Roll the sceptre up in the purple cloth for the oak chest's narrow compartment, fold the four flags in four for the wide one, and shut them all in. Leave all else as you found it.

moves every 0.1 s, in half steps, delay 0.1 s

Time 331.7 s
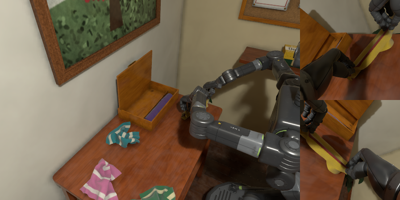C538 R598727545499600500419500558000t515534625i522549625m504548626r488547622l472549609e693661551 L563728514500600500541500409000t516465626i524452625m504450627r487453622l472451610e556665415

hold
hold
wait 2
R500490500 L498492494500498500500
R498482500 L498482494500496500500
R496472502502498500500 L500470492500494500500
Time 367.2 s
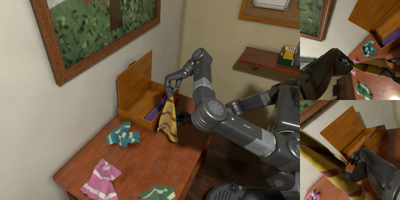C538 R533711467405528484483500599034t515522624i521571625m504571625r488572621l473574610e633719506 L526658459483591463594504466000t514453623i524450626m504451625r488453622l472451609e553628390

hold
hold
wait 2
Rt500503500i500499500m500497500r500498500l500499500
Rt500506500i500496500m500495500r500495500l500497500
Rm500495500
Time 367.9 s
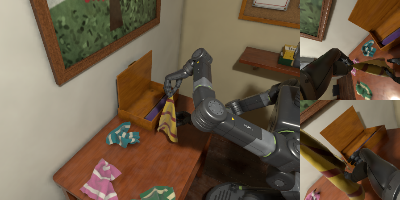C538 R533711467405528484483500599031t515524624i521571625m504570625r488571621l473573610e633719506 L526658459483591463594504466000t514453623i524450626m504451625r488453622l472451609e553628390

Rt500504500i500496500m500495500r500495500l500496500
Rt500504500i500496500m500495500r500495500l500496500
Ri500496500m500495500r500495500l500495500
Rt500503500i500496500m500495500r500495500l500495500
Rt500503500i500496500m500494500r500495500l500495500
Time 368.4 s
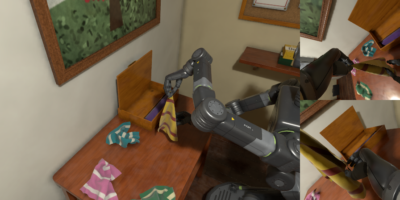C538 R533711467405528484483500599017t515530624i521564625m504562626r488563621l473567610e633719506 L526658459483591463594504466000t514453623i524450626m504451625r488453622l472451609e553628390

Rt500504500i500496500m500494500r500495500l500494500
Ri500496500m500494500r500495500l500494500
Rt499504500i500496500m500494499r500495500l500494500
Rt499504500i500496500m500494499r500495500l500494500
Rt500504500i500496500m500495500r500495500l500494500
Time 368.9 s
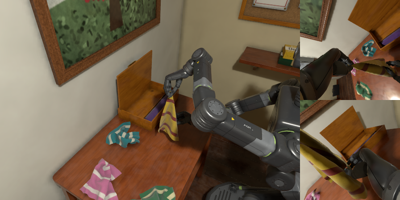C538 R533711467405528484483500599005t515535624i521558625m504553625r488555622l472558610e633719506 L526658459483591463594504466000t514453623i524450626m504451625r488453622l472451609e553628390

Rt500504500i500496500m500496500r500495500l500494499
Rt500505500i500495500m500496500r500495500l500494499
Rt500505500i500495500r500495500
R500498498t500506500i500495500
Rt500508499i500494499
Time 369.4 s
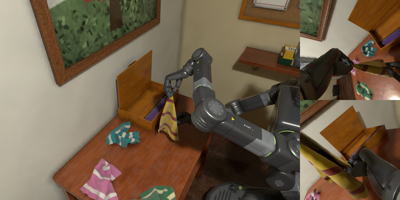C538 R533711467405528484483500599000t515539625i521553626m504549626r488548622l472550609e633719506 L526658459483591463594504466000t514453623i524450626m504451625r488453622l472451609e553628390

Rt500506499i500496499
Rt501512496i499493498m501495498
Rt501521492i498489496m501493497
R500496498t502526489i498486494m501492496
hold
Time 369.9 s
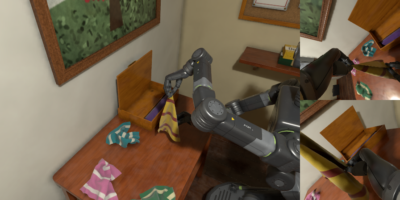C538 R533711467405528484483500599000t515540626i521552626m504548626r488547622l472549609e632719505 L526658459483591463594504466000t514453623i524450626m504451625r488453622l472451609e553628390

hold
hold
R504498502
R507496508500496498500 L504500502
R515492517502490494500 L506500502502502500500e502492494
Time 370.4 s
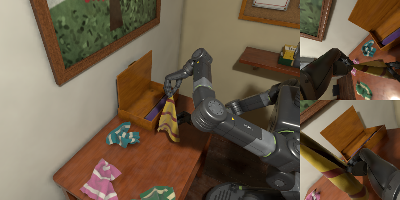C538 R533711467405528483483500599000t515541625i520553626m504548626r488547622l472549609e632719505 L526658459483591463594504466000t514453623i524450626m504451625r488453622l472451609e553628390

R522488527505484488500 L510502505504504498500e504486494
R528486534505480486500 L512502505506504498500e502490492
R530484538505478484500 L514504505506504498500e503490490
R530484538507478484500 L512506505506504498500e502490492
R530484538507476484500 L512506505506504498500e501494490
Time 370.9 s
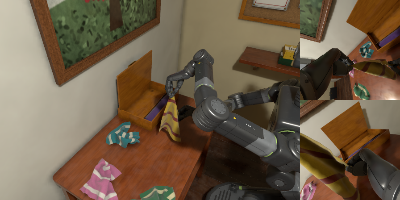C538 R539708475413539470467499594000t515541625i520553626m504548626r488547622l472549609e639714518 L529659460483593468593504463000t514453623i524450626m504451625r488453622l472451609e554626389

R530484536505476484500 L512506505506504496500e500496494
R530482538505478484500 L512504505506504496500
R530482536507478486500 L514504507506504498500
R530480538509480487500e539446554 L515506509506506496500
R530480540513482485500 L517508509506506496500
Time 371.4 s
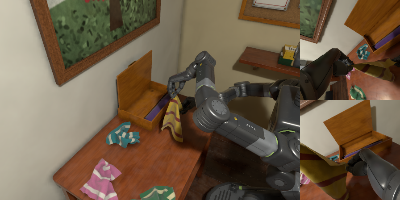C538 R547705484427552456448499586000t515542625i520553626m504548626r488547622l472549609e649703534 L531661463484595473591504460000t514453623i524450626m504451625r488453622l472451609e554625387

R529476542515482485500 L517508511508506496500
R529476542515482487500 L519508511508506496500
R529476542515484487500 L519508511508506495500
R530478538515484487500 L519508511508506495500
R530478538515484487500 L519510513508506496500
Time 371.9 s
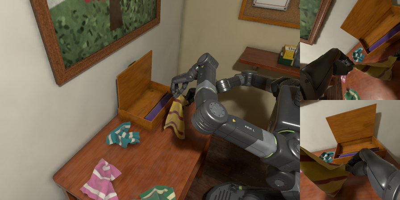C538 R555700496441567454436496577000t515542625i520553626m504548626r488547622l472549609e659689545 L536664466486597481589504455000t513453623i524450626m504451625r488453622l472451609e553628386

R530478540513484487500e537448522 L519510513508506496500
R528476540513484487500 L521508513508506495500
R528476540515486487500 L521508511508506495500
R528476540515486487500 L519508511508506496500
R530476540515484487500 L519508513508506496500e498504500
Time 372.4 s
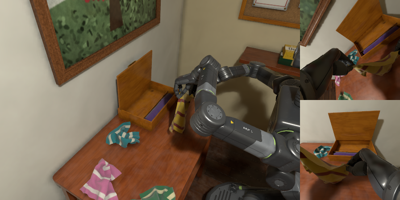C538 R563695507457579456425496566000t515542625i520553626m504547626r488547622l472549609e669677550 L541667471489599489587504450000t513453623i524450626m504451625r488453622l472451609e551630387

R530476536515484489500 L521508515508506496500e500502504
R530476536515486489500 L523510517508506496500
R530478536515490491500 L527512522506506494500
R530476536514492493500 L527508524506506494500
R532478536514492493500 L529508524508506496500
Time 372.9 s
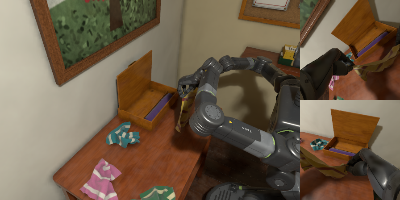C538 R571690518469588463417495556000t515542625i520553626m504547626r488547622l472549609e676670552 L547670477493600495584504446000t513453623i524450626m504451625r488453622l472451609e551632388

R532476536514492493500 L531510524508506496500
R532476534514492493500 L529510524508504496500
R532474534514490493500 L528510526508504496500
R532476534516490493500 L528510526506506496500
R530478534514492493500 L529510524506506496500
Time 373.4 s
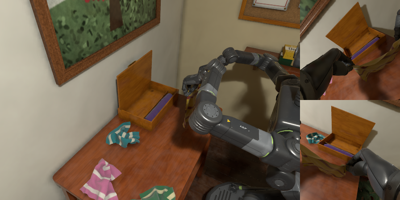C538 R580685528478594472413494548000t515542625i520553626m504547626r488547622l472549609e684665552 L555673484496600503581505442000t513453623i524450626m504451625r488453622l472451609e551635393

R532476536514492493500 L531508524508504496500e505502518
R532476534514492495500 L530508526508504496500
R536480534514492495500 L532508526506504496500
R538486534512492495500 L534510526506504496500
R540490533510494495500 L536506528504504498500
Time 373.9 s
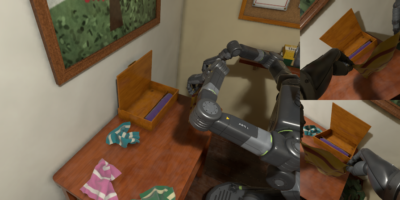C538 R589680538485597483409493541000t515542625i520553626m504547626r488547622l472549609e690662552 L563676492499600508579505439000t513453623i524450626m504451625r488453622l472451609e552636399

R540494531508496496500 L540506529504504498500
R542496529506496498500 L542504529
R544498531506496498500 L542506529504502500500
R544498529506496496500 L540504529504502500500
R540498529506496496500 L538506528504502500500e520498535
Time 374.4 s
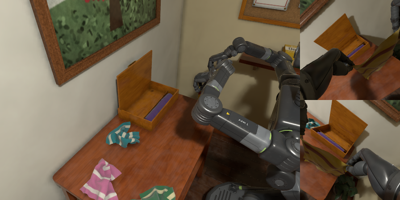C538 R600679548488599489407492537000t515542625i520553626m504547626r488547622l472549609e701661550 L574679501500599511578507437000t513453623i524450626m504451625r488453622l472451609e556638408

R535496524506496498500 L533504522502502500500e518496529
R525496516504498498500 L523502515502502500500e515498523
R514496507 L512500507
R504496500
hold
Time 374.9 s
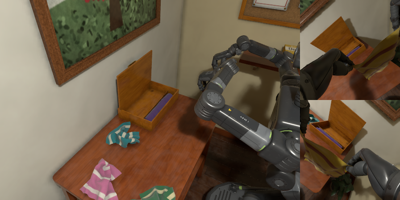C538 R607679553490599492406493535000t515542625i520553626m504547626r488547622l472549609e708660547 L580680506501599513577508436000t513453623i524450626m504451625r488453622l472451609e559638414

hold
hold
hold
hold
hold
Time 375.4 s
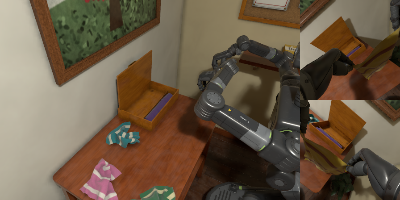C538 R607679553490599492406493535000t515542625i520553626m504547626r488547622l472549609e708660547 L580680506501599513577508436000t513453623i524450626m504451625r488453622l472451609e559638414

hold
hold
hold
hold
hold
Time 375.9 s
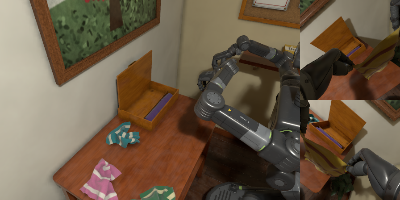C538 R607679553490599492406493535000t515542625i520553626m504547626r488547622l472549609e708660547 L580680506501599513577508436000t513453623i524450626m504451625r488453622l472451609e559638414

hold
hold
hold
hold
R502504496502500500500 L502504494
R506512494 L504512492
